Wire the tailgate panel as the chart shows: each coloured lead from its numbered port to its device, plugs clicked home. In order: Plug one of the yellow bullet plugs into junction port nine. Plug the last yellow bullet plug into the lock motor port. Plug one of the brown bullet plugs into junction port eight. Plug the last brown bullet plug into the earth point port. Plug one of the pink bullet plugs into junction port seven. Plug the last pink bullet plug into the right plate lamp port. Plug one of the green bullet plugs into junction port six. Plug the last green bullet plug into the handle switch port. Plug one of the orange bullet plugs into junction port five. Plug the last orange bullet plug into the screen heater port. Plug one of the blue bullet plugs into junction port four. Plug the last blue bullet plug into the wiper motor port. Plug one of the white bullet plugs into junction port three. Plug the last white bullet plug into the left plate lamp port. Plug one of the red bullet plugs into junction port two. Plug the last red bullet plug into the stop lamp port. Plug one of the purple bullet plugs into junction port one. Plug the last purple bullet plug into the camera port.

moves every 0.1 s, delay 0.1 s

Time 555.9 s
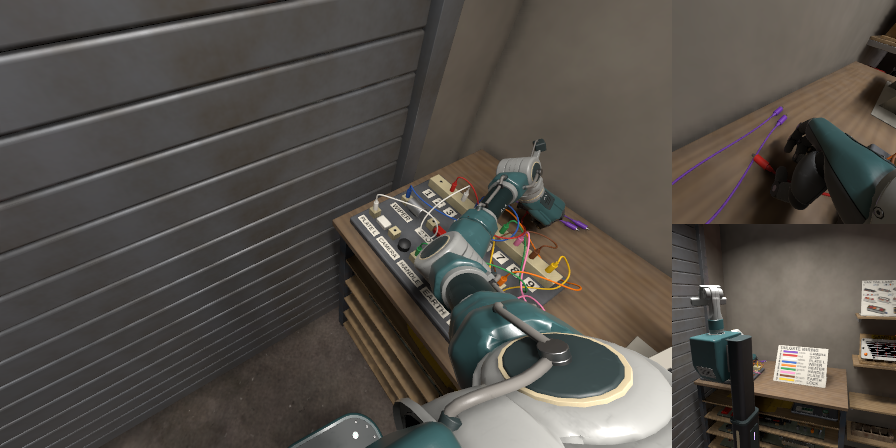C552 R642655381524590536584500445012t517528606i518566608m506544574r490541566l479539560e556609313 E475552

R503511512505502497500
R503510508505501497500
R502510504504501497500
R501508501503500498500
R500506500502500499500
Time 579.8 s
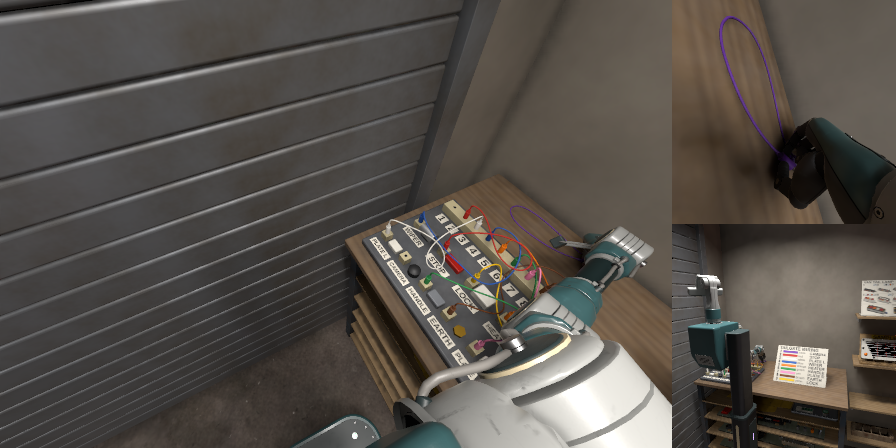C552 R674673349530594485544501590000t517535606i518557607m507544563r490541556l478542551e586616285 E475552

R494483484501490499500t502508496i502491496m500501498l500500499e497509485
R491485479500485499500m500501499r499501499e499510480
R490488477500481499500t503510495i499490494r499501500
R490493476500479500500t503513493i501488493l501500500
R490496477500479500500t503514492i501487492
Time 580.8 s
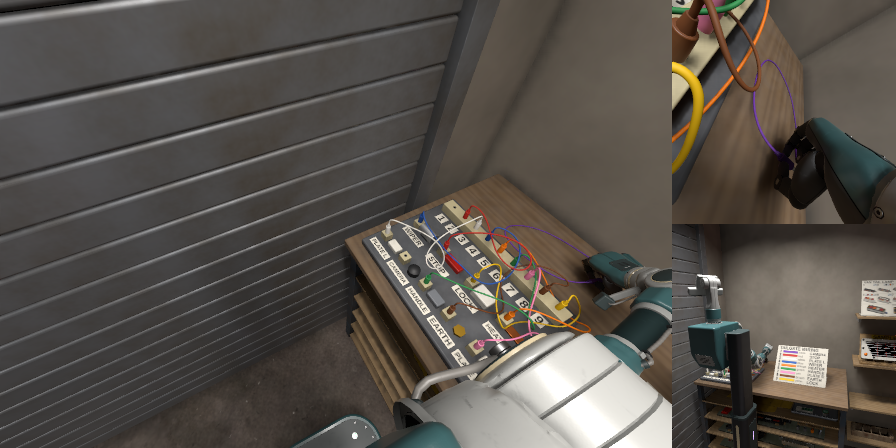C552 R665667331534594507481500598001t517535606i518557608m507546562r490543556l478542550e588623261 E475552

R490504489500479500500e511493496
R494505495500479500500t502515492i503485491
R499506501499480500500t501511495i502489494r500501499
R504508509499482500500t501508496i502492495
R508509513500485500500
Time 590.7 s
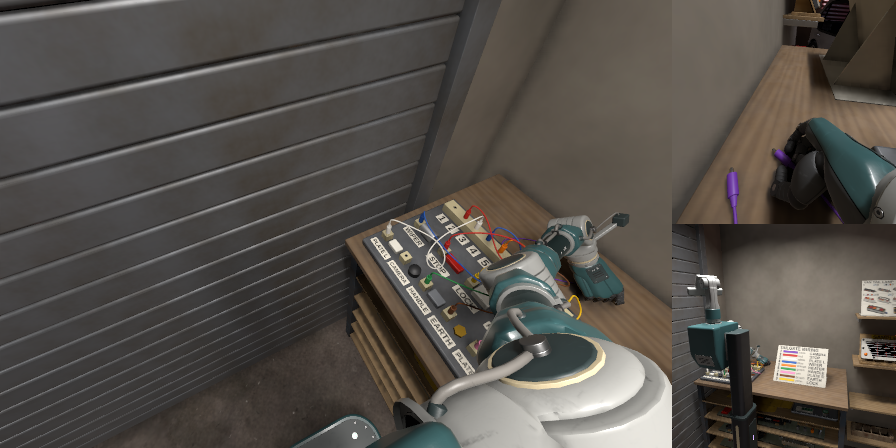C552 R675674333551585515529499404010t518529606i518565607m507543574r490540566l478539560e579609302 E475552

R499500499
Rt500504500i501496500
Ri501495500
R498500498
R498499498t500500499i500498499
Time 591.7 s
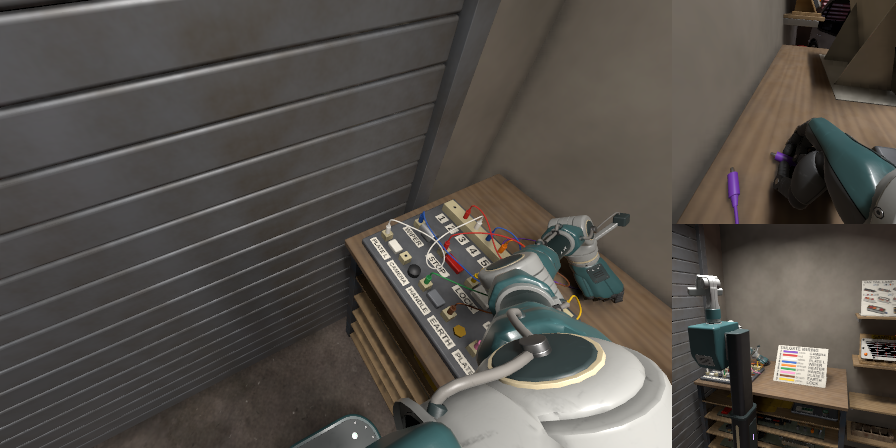C552 R675674333550585515530500405000t517535605i519558607m507543571r490540562l479540557e578609302 E475552

Rt502510496i502489494m500500497l500500498
R499495498500499500500t501506498i501493497m500500497r500500497l500500498
R498488498500497501500m500500497l500500498
R497477499499494503500m500500497r500501497l500501498
R496466499499491504500m500500497l500501498
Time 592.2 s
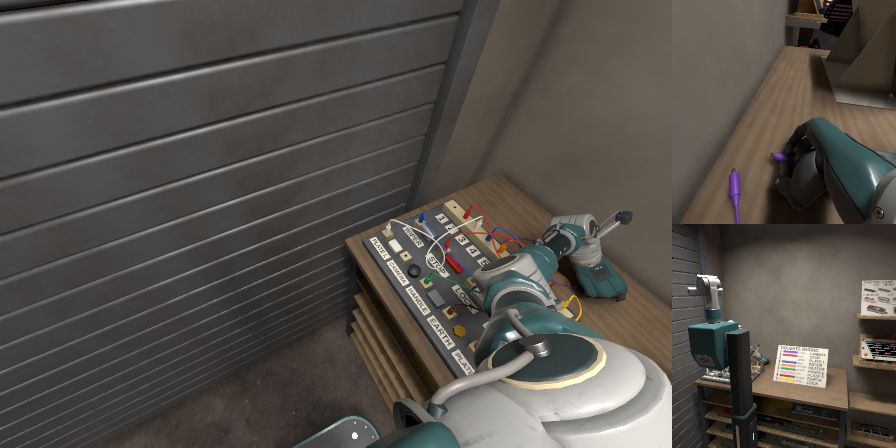C552 R674670333548586517534500406000t517535605i518558608m507543566r490540559l479540553e574611303 E475552

R496455499498488505500
R495446499497485506500t502506498m500501498r500501499l500501498
R495439502496482507500t502508497i502491495r500501499
R494438505494480508500t502510496i502489494m500502499
R493438508492479509500t502512494i502488492r500501499
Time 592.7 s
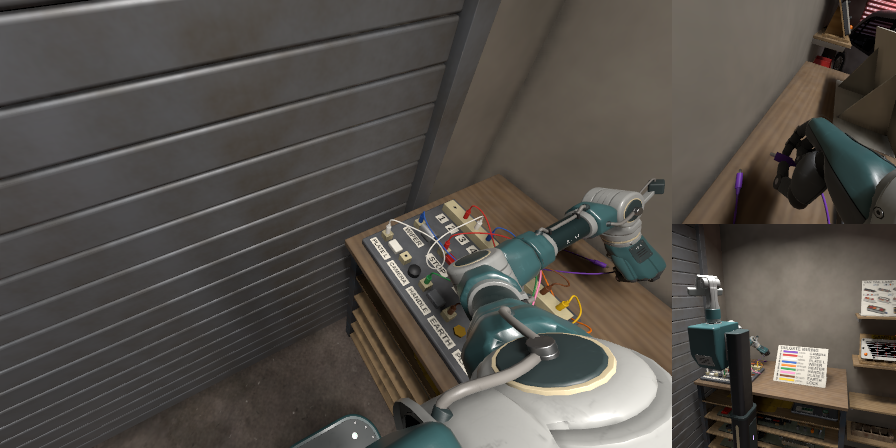C552 R671643335532592523558500419001t518535606i518557608m507545563r490542557l478542551e567611308 E475552

R492439511491477510500t502513493i503486491
R491440514490475510500t503515492i502485490
R490443516488474510500t504516491i499485489
R490445518487474509500t504514492i501486491r499501500e516469515
R490446518486474507500i503486491e516468514
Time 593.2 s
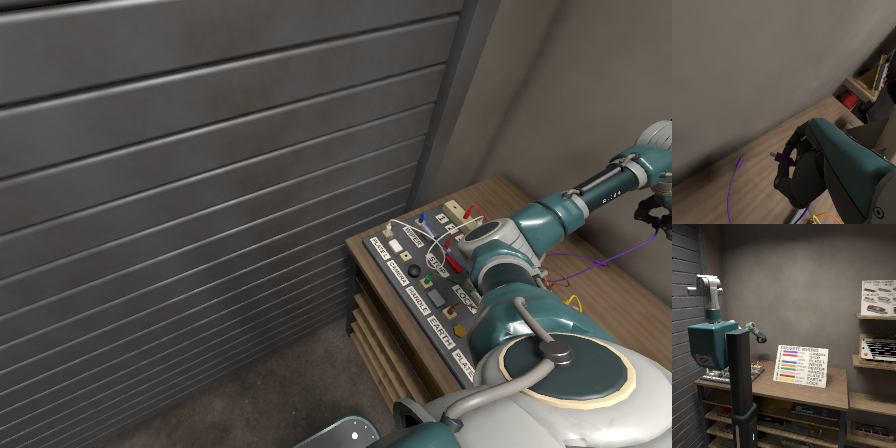C552 R666613343507599512587500450001t518536605i519557607m507546563r490543556l478542551e572599315 E475552

R489447518486474506500t503515492i503485490
R488447519485474505500
R487447520485474503500
R486448521485474502500
R484450523486474501500
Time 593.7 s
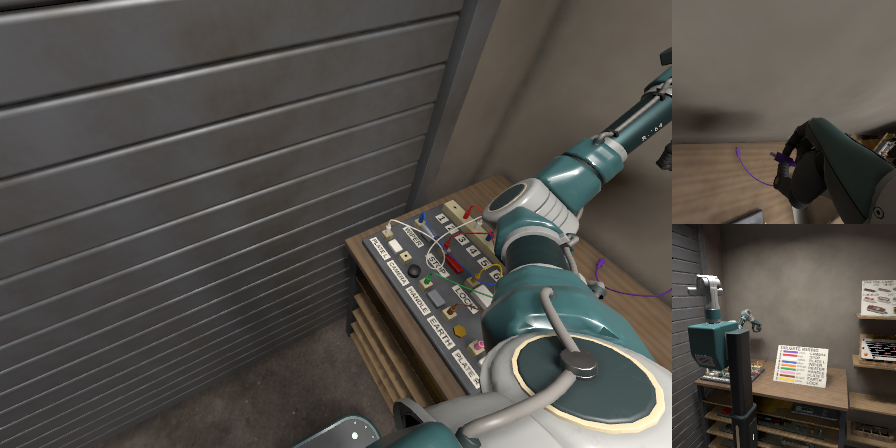C552 R659586353500599485600499494001t518536605i519557607m507546563r489543556l478542551e578583321 E475552

R482452526486474499500
R480456529487475498500
R478460531488476497500
R479465531489477496500
R479470531491479496500
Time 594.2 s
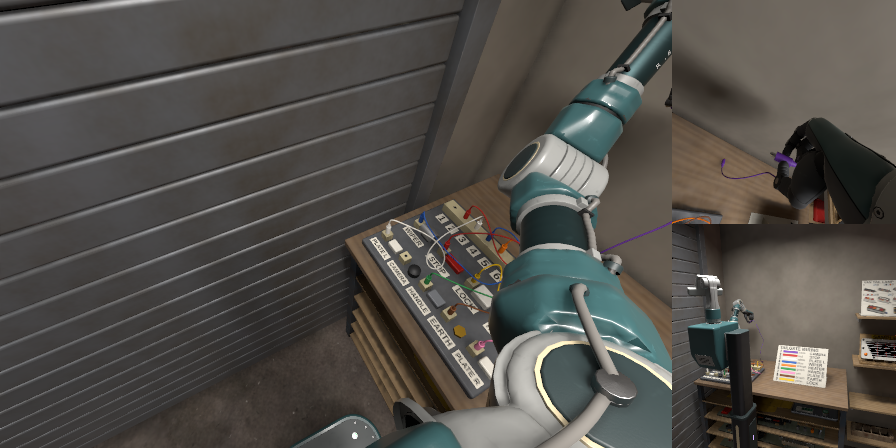C552 R650564368515592464593500537001t518536605i519557607m507546563r489543556l478542551e578567325 E475552

R479475529493481496500
R480478527494483496500
R482481525495485496500t503514493i503487491
R484483522496487496500t503509496i502490494r500500499
R486486518496489496500t502505498i501493496m500500499
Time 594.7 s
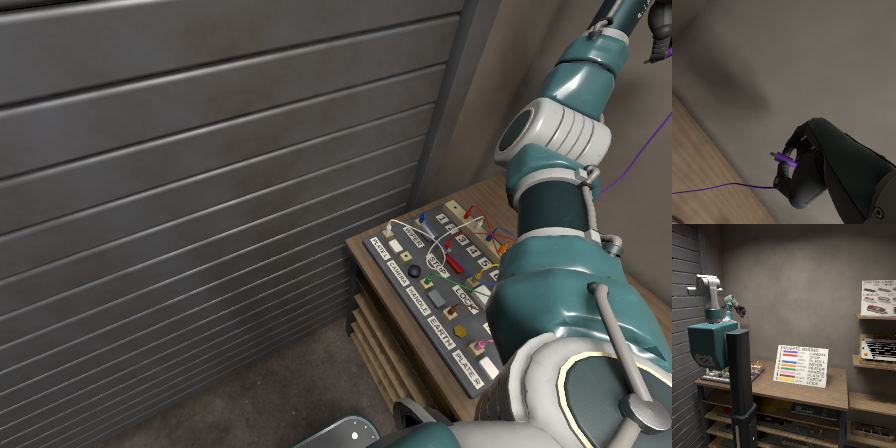C552 R641552383533585460577500564001t518535606i519557607m507546563r490543556l478542551e572557329 E475552

R487488515497491497500
R490489511498492497500
R492491508499494498500i501494496m500500501
R494494506499495498500
R495496503499497499500
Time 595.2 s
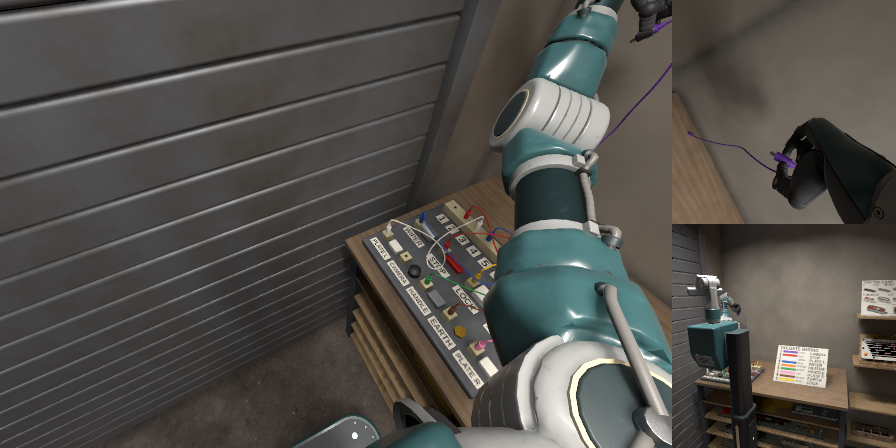C552 R638548389541582461570500572002t518534606i519557607m507545563r490543556l478542551e569553330 E475552

R496497501500498499500
hold
hold
R500499497
hold
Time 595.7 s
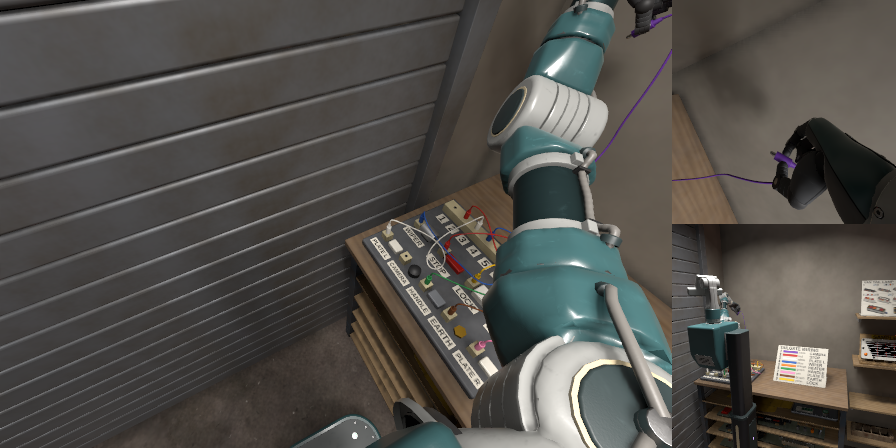C552 R637548390542582461568499573002t518534606i519557607m507546563r490543556l478542551e569553330 E475552

hold
hold
hold
hold
hold
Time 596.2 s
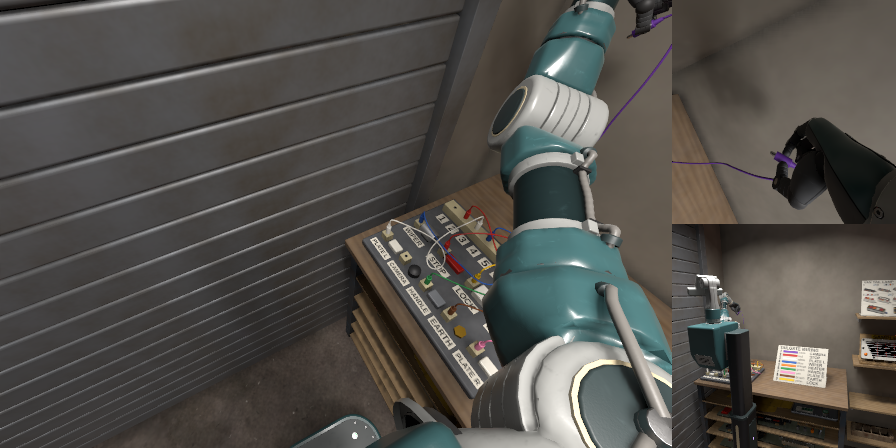C552 R637547390542582461568499573002t518534606i519557607m507546563r490543556l478542551e569553330 E475552

hold
hold
hold
hold
hold
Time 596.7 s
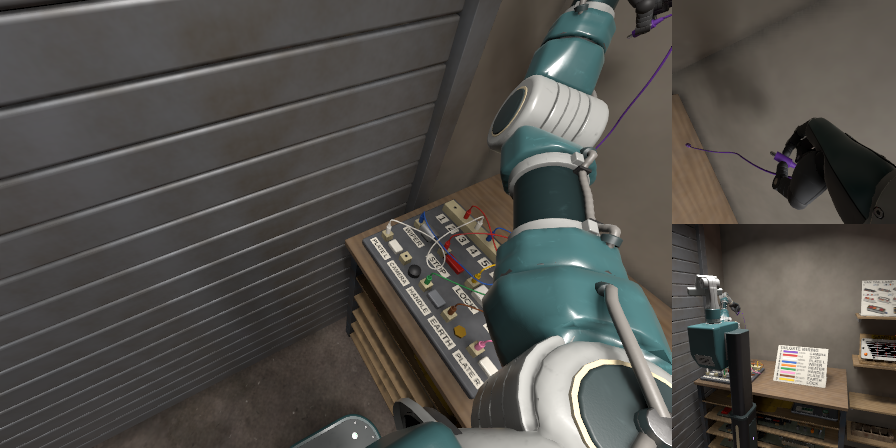C552 R637547390542582461568499573002t518534606i519557607m507546563r490543556l478542551e569553330 E475552

hold
hold
hold
hold
hold
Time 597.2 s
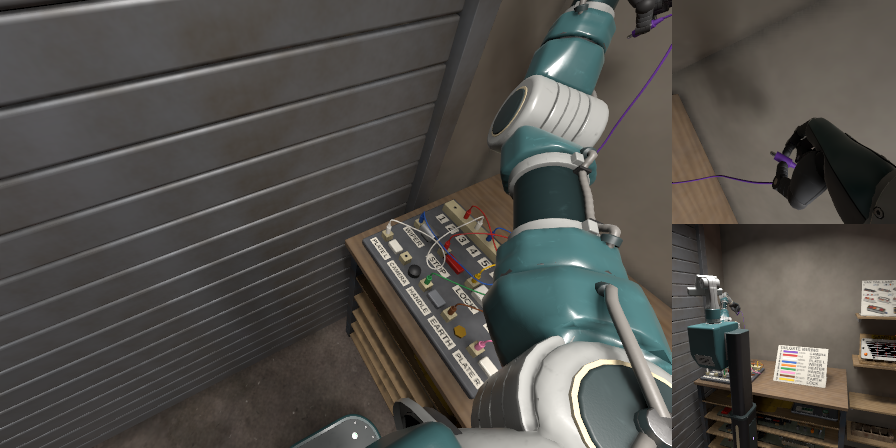C552 R637547390542582461568499573002t518534606i519557607m507546563r490543556l478542551e569553330 E475552

hold
hold
hold
hold
hold
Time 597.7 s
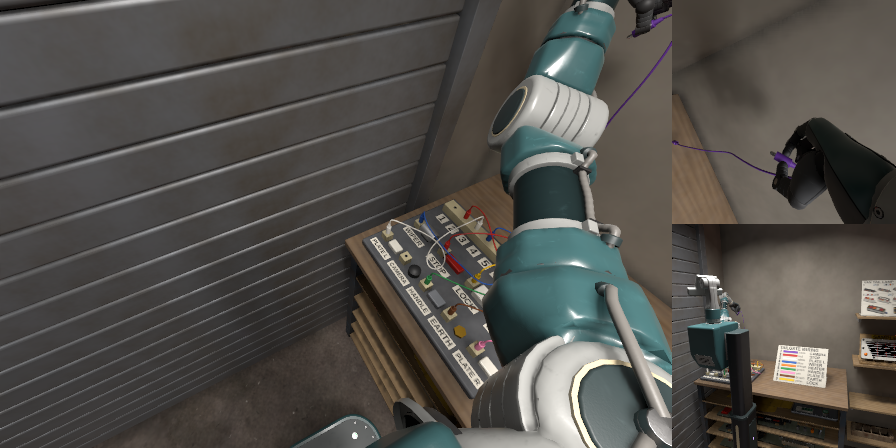C552 R637547390542582461568499573002t518534606i519557607m507546563r490543556l478542551e569553330 E475552

hold
hold
hold
hold
hold
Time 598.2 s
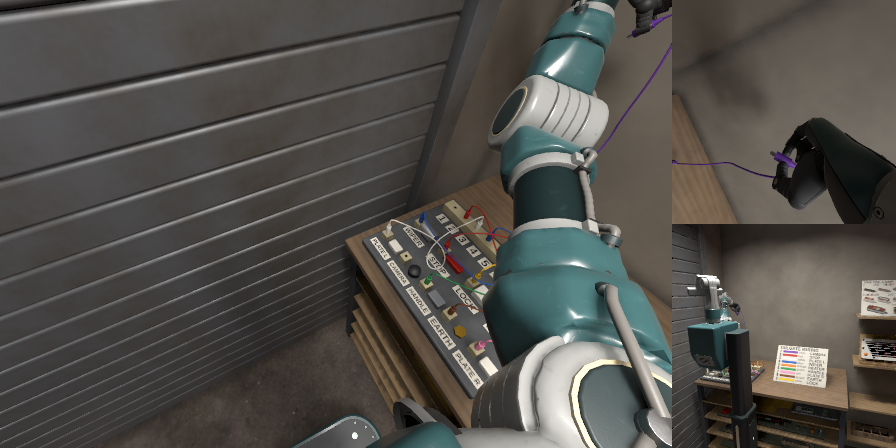C552 R637547390542582461568499573002t518534606i519557607m507546563r490543556l478542551e569553330 E475552

hold
hold
hold
hold
hold
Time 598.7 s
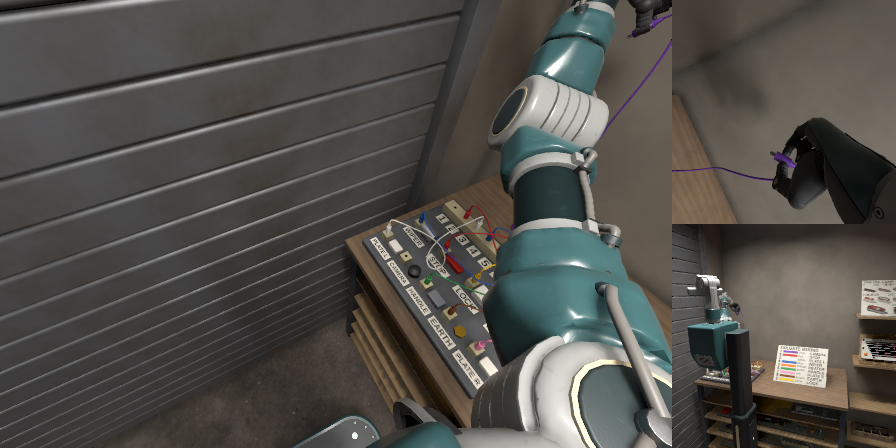C552 R637547390542582461568499573002t518534606i519557607m507546563r490543556l478542551e569553330 E475552

hold
hold
hold
hold
hold
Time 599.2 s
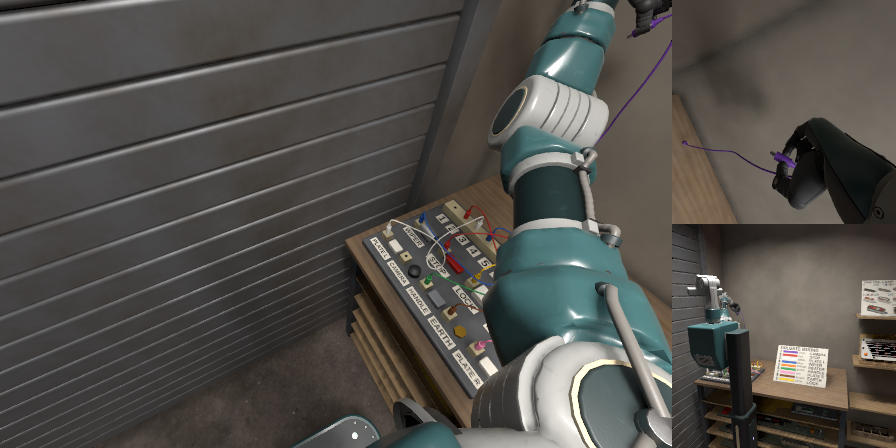C552 R637547390542582461568499573002t518534606i519557607m507546563r490543556l478542551e569553330 E475552

hold
hold
hold
hold
hold
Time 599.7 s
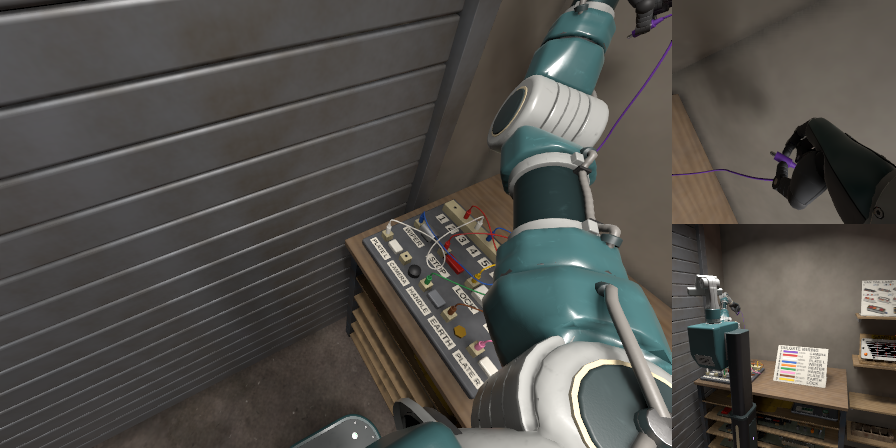C552 R637547390542582461568499573002t518534606i519557607m507546563r490543556l478542551e569553330 E475552

hold
hold
hold
hold
hold
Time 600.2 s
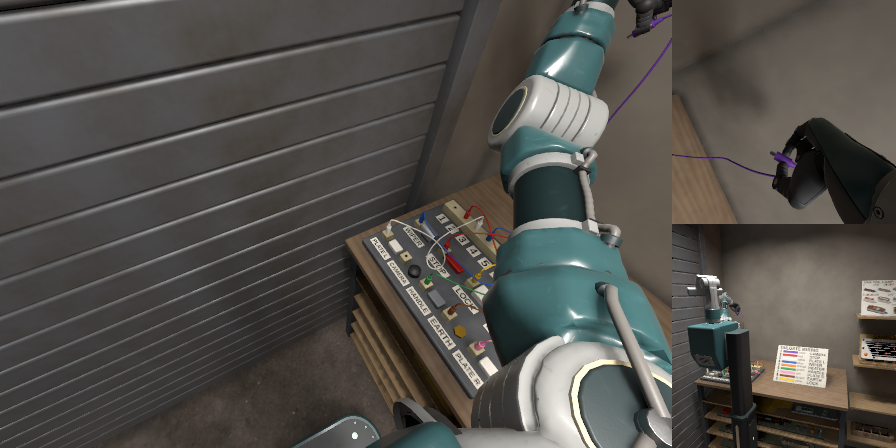C552 R637547390542582461568499573002t518534606i519557607m507546563r490543556l478542551e569553330 E475552

hold
hold
hold
hold
hold
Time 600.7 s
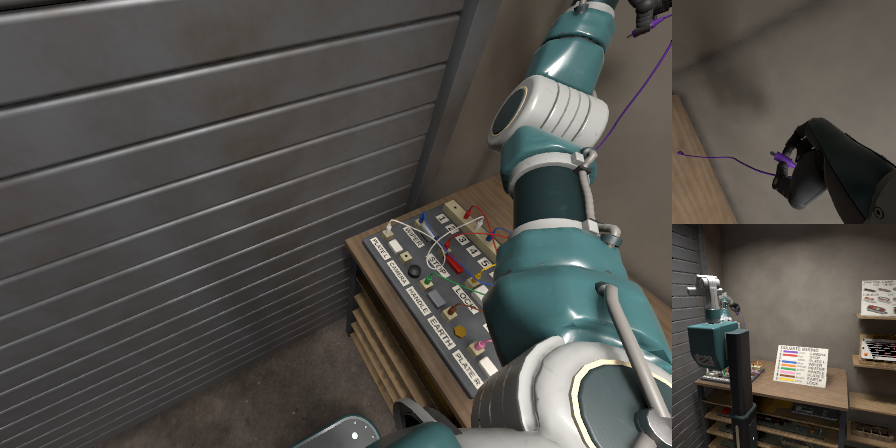C552 R637547390542582461568499573002t518534606i519557607m507546563r490543556l478542551e569553330 E475552

hold
hold
hold
hold
hold
